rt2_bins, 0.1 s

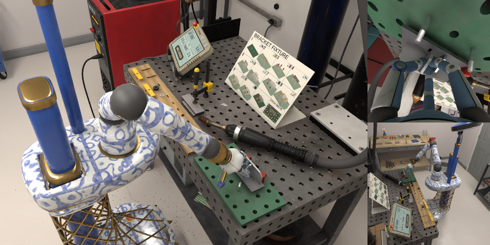R 429 -313 79, 66 -2 -75, 2 100 0, 1, tips 0 -13 146, 6 4 145, -5 4 145. Base. Camera -161 -922 1031, 36 66 -66, 88 -47 0

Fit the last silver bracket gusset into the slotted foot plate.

0 128 128 127 128 128 128 246 128 128 128 128 128 128 128 128 128 128 128 128
